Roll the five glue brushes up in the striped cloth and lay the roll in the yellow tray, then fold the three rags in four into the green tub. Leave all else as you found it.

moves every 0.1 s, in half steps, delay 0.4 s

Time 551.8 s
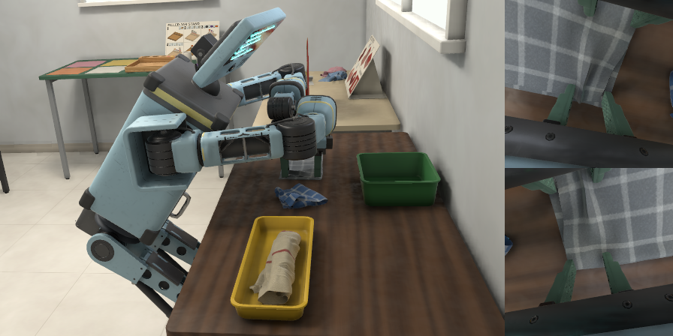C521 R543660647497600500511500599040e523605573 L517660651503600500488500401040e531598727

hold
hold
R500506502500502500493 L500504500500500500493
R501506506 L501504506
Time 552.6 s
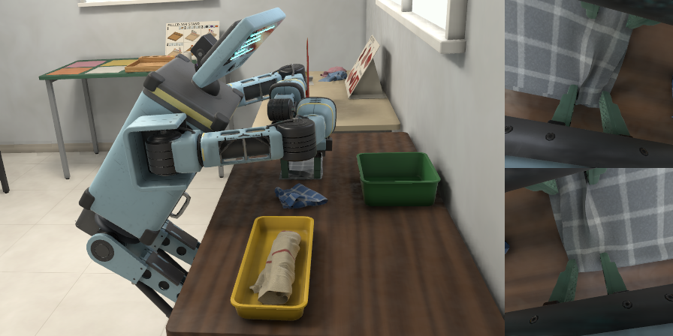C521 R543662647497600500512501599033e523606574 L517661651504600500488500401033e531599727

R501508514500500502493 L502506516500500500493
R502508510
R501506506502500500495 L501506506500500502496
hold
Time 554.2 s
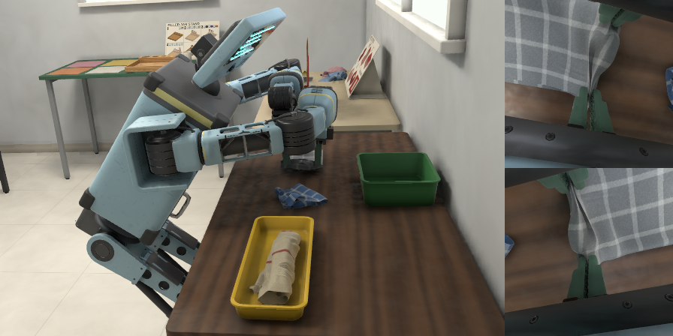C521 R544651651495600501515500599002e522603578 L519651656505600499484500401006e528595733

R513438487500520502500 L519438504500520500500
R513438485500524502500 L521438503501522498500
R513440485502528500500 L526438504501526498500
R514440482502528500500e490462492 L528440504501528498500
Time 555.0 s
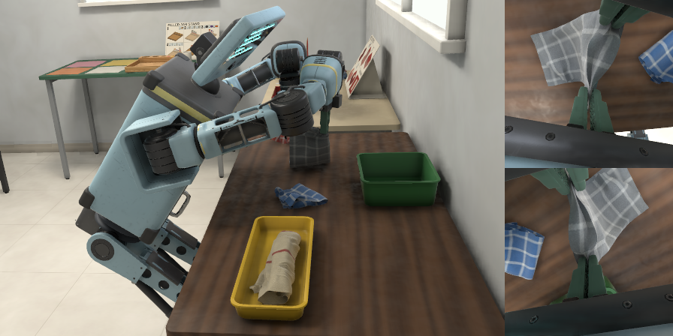C521 R549624646494600505547498588002e520589576 L527623658507600497453501411006e523584735

R518446473502530500500 L536444496501530498500
R517448469502532500500 L538448489501532498500
R516452465503532497500 L539454481503532495500
R517458459503534495500 L541458474503532493500
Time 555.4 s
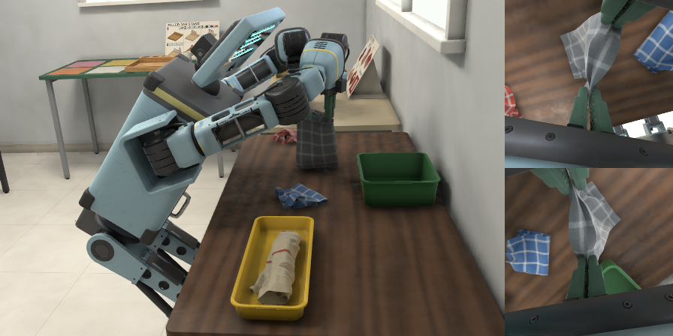C521 R553611642496600508565497576002e518581575 L533610658508600497435502424006e522580734

R518462455503534493500 L544462469503534493500
R518464455503534493500 L546464467503534493500
R518464453501534496500 L545464465503534493500
R517466451501534496500 L543466463503534493500
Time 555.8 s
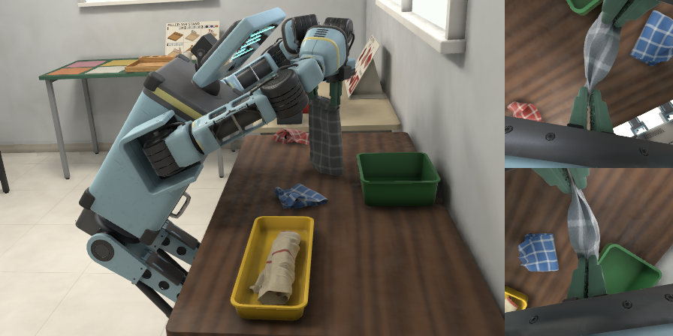C521 R557600635499599510581494558002e515576572 L542599655509600496419505441006e524577728

R517468451503534493500e484478469 L545468463503532493500
R519472450503534493500 L546472460503532493500
R519476450503534493500 L546476458503532493500e499482445
R523482449501530494500 L547482456503530493500e497484445
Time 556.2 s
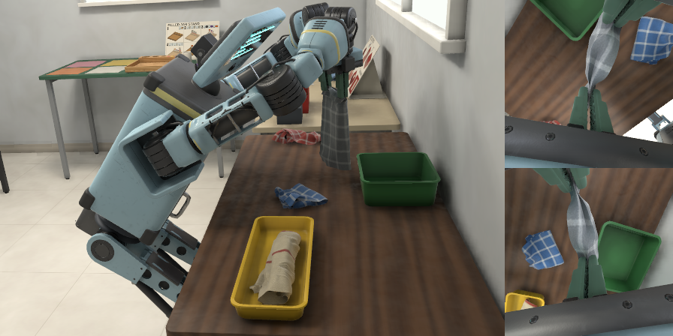C521 R560592624506599511593490535002e513572565 L552591648512599495407510464006e526574718

R525486449501528494500 L549488455500528492500
R525492449499526494500 L549494454500524492500
R523496451499524494500 L547496454501524494500
R519498460499520496500 L537496465501520494500
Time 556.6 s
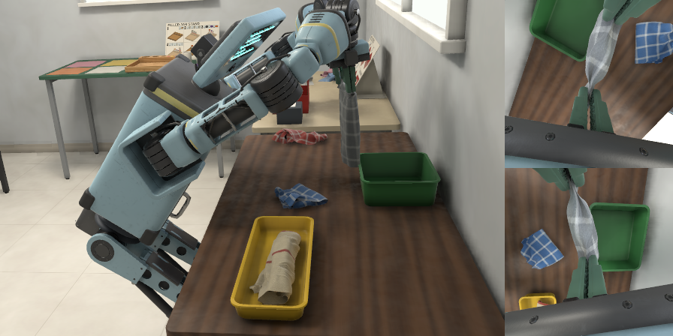C521 R565586614514598511598485510002e510568559 L562585639515599494402514487006e527571706

R513498470499514496500 L527498475499514494500
R507500484500508498500 L516498490
hold
hold
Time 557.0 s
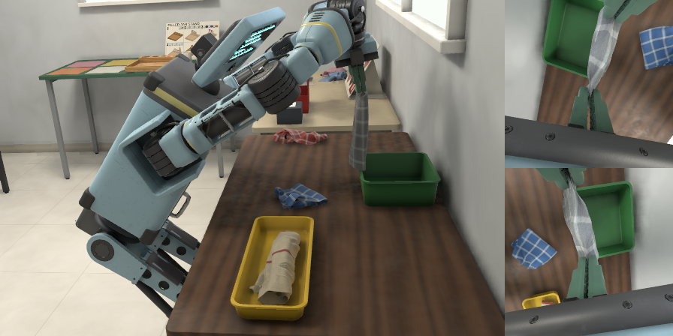C521 R570585603520598508598481492002e509567554 L571584629518598491402518505006e527569692

L501500504
R500500498
hold
hold
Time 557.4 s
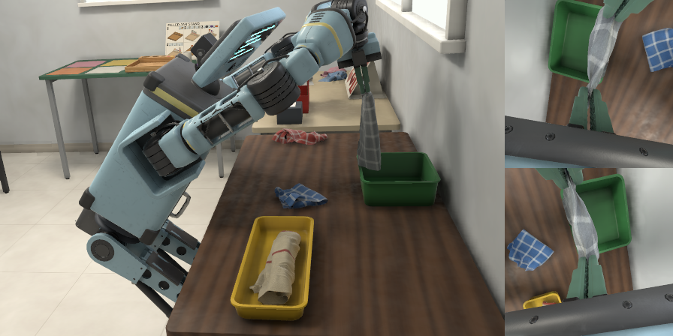C521 R571584601521597507597480487002e508568552 L574584626519598489403520510006e526569688

hold
hold
hold
hold
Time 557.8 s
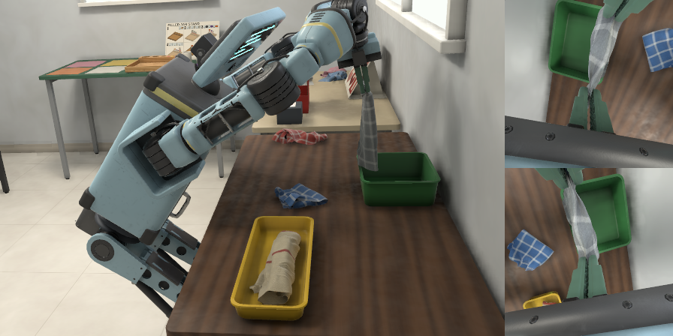C521 R571584601521597507597480487002e508567552 L574584626519597489403520510006e526569688

hold
hold
hold
hold
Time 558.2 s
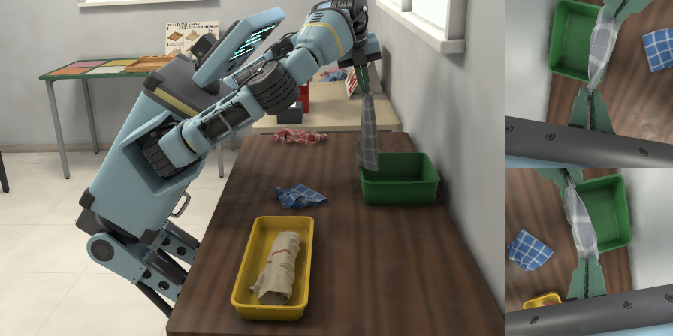C521 R571584601521597507597480487002e508567552 L574584626519597489403520510006e526569688

hold
hold
R490500500498500500500 L491500504
R480500503499500502500 L481500507502500501500
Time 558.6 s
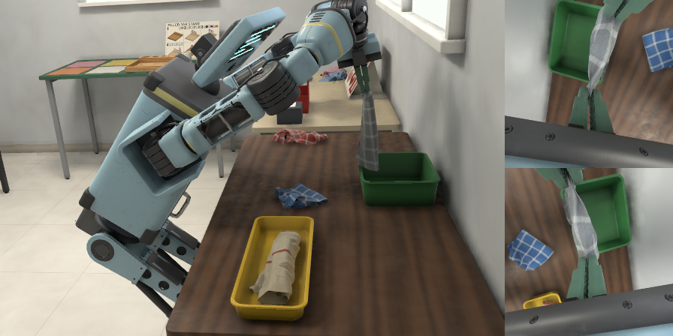C521 R571584601521597507597480487002e508567552 L574584626519597489403520510006e526569688

R466500504499500504500 L469500507501500504500
R456502506497500507500 L459502510501498506500
R454508507497498507500e489496480 L457510508501498506500
R458516506499498506500 L461518507501500506500e505506528
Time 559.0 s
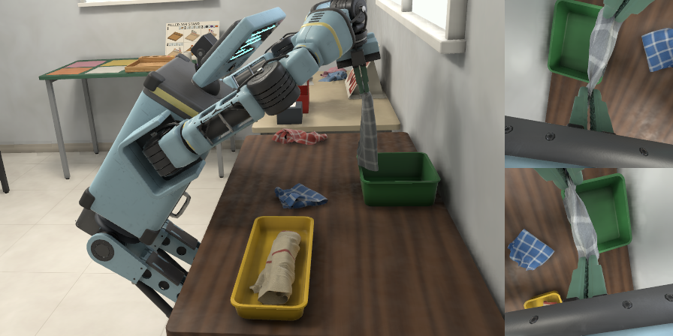C521 R570584601521597507597480487002e508567552 L573584626519598489403520510006e526569688

R470528503 L473530506501500506500e506510527
R484538502499500504500 L485538506
R504540499499500502500 L505540503
R522536497500500498500 L523536501500500498500
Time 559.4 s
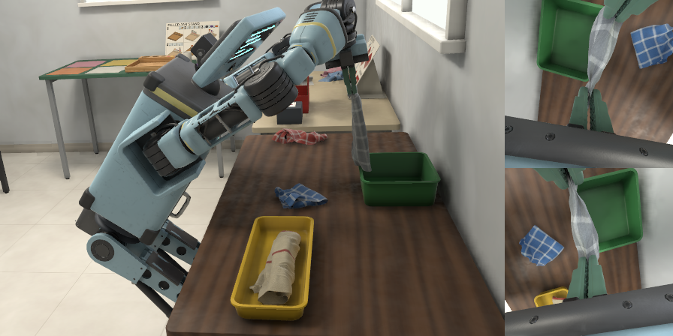C521 R562585602518598506598483487002e507567548 L565585627516598490402517510006e527570693

R534526496499500494500 L535528500499498494500
R542518494498500492500 L541518499500498492500
R544512496498498492500 L545514500500498492500
R546512493498500492500 L547512497500498492500
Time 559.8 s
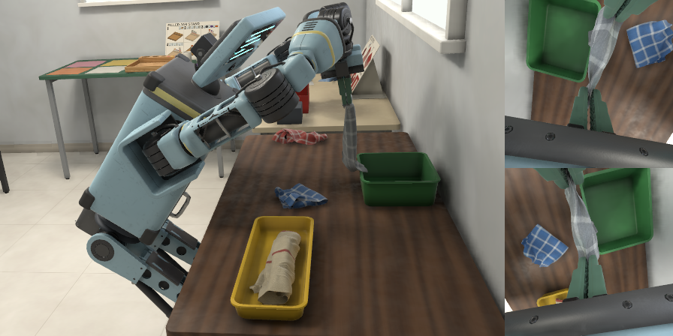C521 R560593602517598506598484487002e507570544 L563592628514598490402515510006e529573697

R546512495498500492500 L547510497500498492500
R546510493498500490500 L547510499500498492500
R546508493498500490500e506502515 L547510499500498490500
R546510495498500492500e506502517 L547510499500498490500
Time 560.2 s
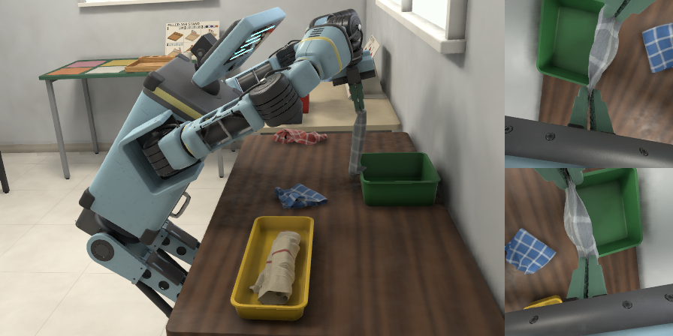C521 R569596601522597505597479487002e509573545 L572596627520598489403521510006e530576695

R544510496498500492500e509504519 L547510499500498492500
R546512493498500492500 L547512497498498492500
R546518493498500490500 L545518498500498490500
R544520494498500490500 L545520500500498490500
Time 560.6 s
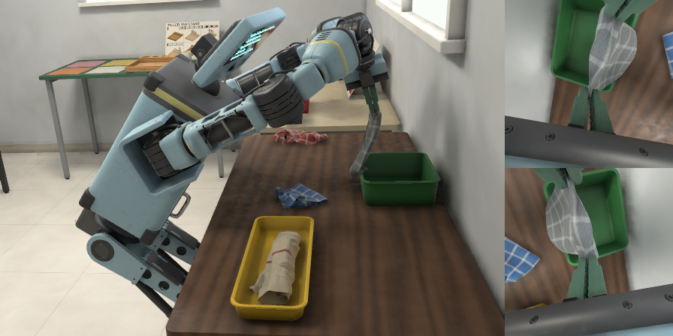C521 R579598600528596505595473487002e511574548 L582598625526596489404527509006e530577691

R542520494498500492500 L543522500500500492500
R540522495498500492500 L543524498498498492500
R538526495498500492500 L541526501498498492500
R537528493499500494500 L537528501501498494500
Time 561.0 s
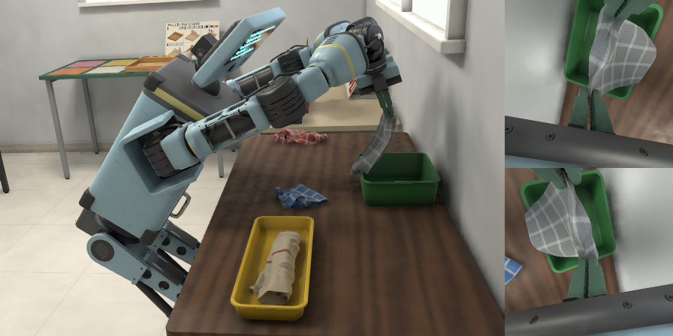C521 R589601599533594504594467486002e513576552 L591601624532594489406533508006e530579687

R534532494499502494500 L535532500501498494500
R530536495 L533536500e500512492
R528538495499500494500 L529538501499498494500
R524540496e504516499 L525538502499498494500
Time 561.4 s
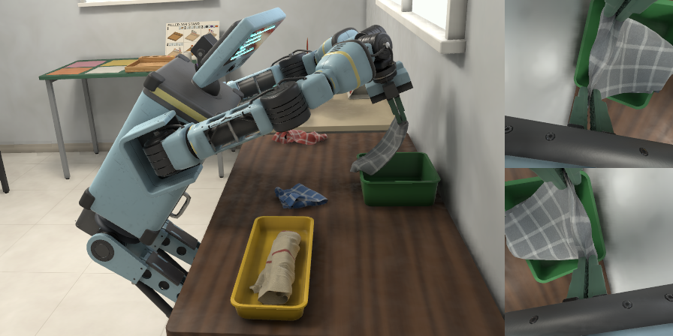C521 R597606598538592503592462486002e515579555 L600606623536592488407537508006e531582684

R521540495499500496500 L523542503501498494500
R521538495499500494500 L523540503
R518534496 L519534504499498496500
R512524497 L513524503
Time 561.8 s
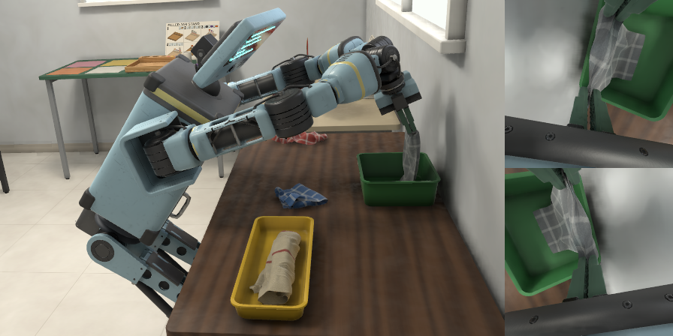C521 R603614597542591503590459486002e517584557 L606613623540591487409541507006e532585682

R506512499498500499500 L507514504
R501506498
hold
hold
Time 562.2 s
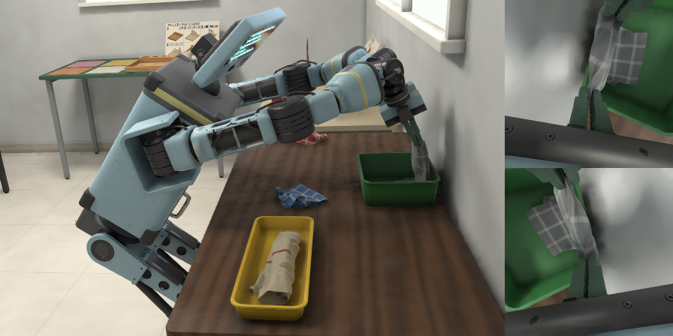C521 R607621597544590503589457486002e518587556 L610621622542590487410543507006e533590682

hold
hold
hold
hold
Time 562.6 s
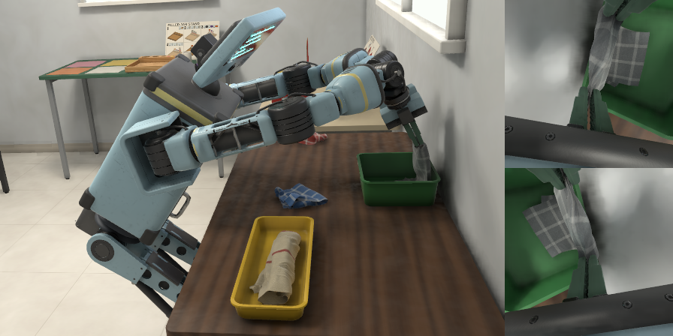C521 R608622597545589502589456486002e518588556 L611622622542590487410543507006e533591681

R500498498 L501498506
R494488499500500502500 L495488505
R488476501 L489474507502498501500
R480460501499500504500 L481458507501498504500
R474448502499500506500 L475448506501498504500
